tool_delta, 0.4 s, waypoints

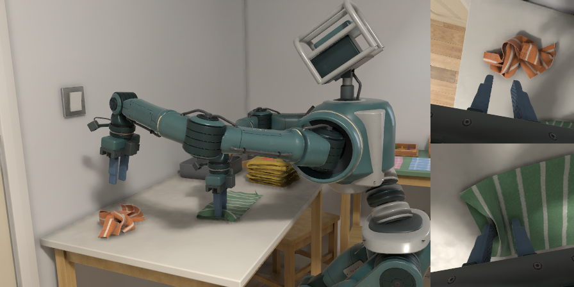R 1 438 1218, 0 100 0, 39 0 92, 30. L -280 297 1116, -18 98 8, 44 1 90, 29. Base. Camera 1237, -1 19 98, 100 4 0

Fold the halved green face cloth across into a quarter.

R501494500500500500505 L499500500 B500501500
